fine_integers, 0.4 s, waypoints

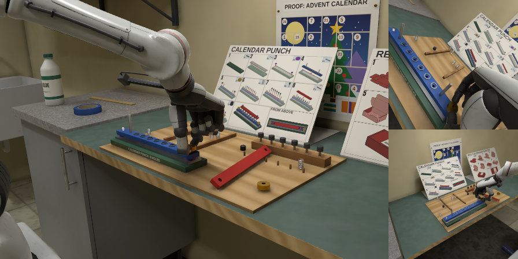R 531 -70 912, 4 1 -100, 92 39 4, 9, tips 23 44 154, 26 86 157, 9 63 98, -14 59 88, -31 58 80. Base. Camera -57 -750 1229, 63 72 -28, 74 -67 -5
53072,-7040,91228,17214,26005,484,900,2319,4443,15421,2597,8606,15678,932,6341,9834,-1370,5886,8830,-3090,5790,7980,0,0,0

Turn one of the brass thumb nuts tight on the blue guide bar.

53032,-6988,91241,17412,25907,410,1578,2098,3965,15340,2917,9068,15613,931,6345,9788,-1375,5885,8831,-3061,5790,7994,41,-6,1
